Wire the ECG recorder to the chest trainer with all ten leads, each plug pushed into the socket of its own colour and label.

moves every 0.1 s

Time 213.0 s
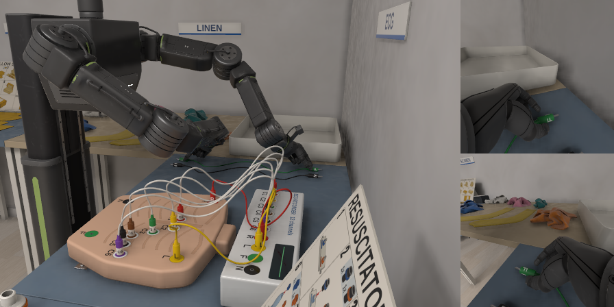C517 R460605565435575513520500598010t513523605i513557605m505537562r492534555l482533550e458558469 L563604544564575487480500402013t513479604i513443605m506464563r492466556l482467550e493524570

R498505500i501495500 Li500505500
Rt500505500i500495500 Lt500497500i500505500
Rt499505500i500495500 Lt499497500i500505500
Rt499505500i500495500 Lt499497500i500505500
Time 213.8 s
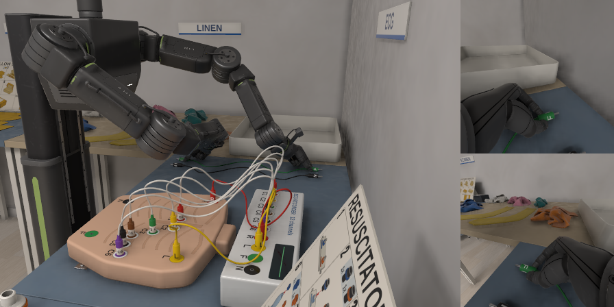C517 R460606565436575513520500598001t514529605i513549605m505537561r492534554l482533549e457559469 L563605545565575487480501402004t513474605i513452606m506464563r492466556l482467550e493526570

Rt501522491i504480491m500500497l501500498 Lt500490497i502513495m500500498r500500498l500500499
Rt500519492i503482492m500500497r500500498l501500498 Lt501483493i504519491m500500497l501500498
Rt500518493i503484493r500500498 Lt501484494i503517492r500500497
Rt499514495i500487495m500500497r500500498l500500498 Lt500485495i503516494m500500497l501500498e499505502
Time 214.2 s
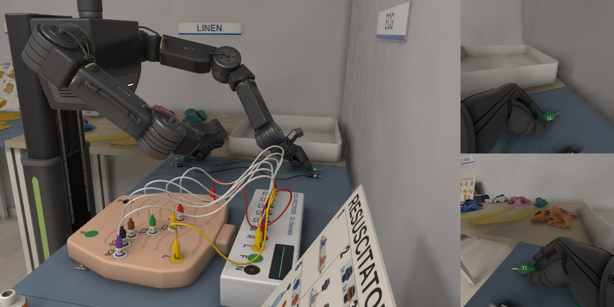C517 R460606565435575513520500598000t514530604i521548606m506537557r492534551l483533547e457559469 L563606545565575487479500402002t514473604i514454605m506464560r492466554l482467548e493526570

R500498499t501514495i495486494r500500498l500500498 L499498500t500486496i502514495m500500497r500500498l501500498
R500495499m500500498r500500498 L499494500t500487496r500500498
R499490499t502513496i502486495m500500498r500501498l500501498 L499488500i501514494m500500497r500500498l500500498
R498481497t502509497i501490497m500500498 L500475501t501492498i502510497r500500498l500500498
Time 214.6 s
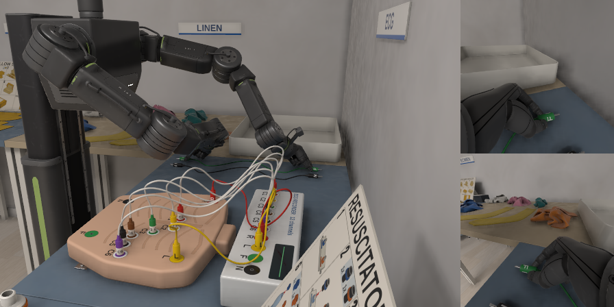C517 R460605565436575513520500598001t513530604i514550606m506537555r492534549l482533544e457559469 L563604545564575487479500402002t513473604i513453606m506463557r492466551l483467546e493525571

R498470493t502506498i500493498m500501499r499501499 L500460504t501495499i501506498m500500497r500500498
R499459484500500498500r499501500l500501500 L495446505498497502500m500499498r500499498l500499499
R500448472499500495500t501507498i501492497m500500501 L486434506494493506500t501493498m500499499r500499499
R502443459499499491500t501509497i502491497r500501500 L474430502489488510500t501491497i501508497e499441523
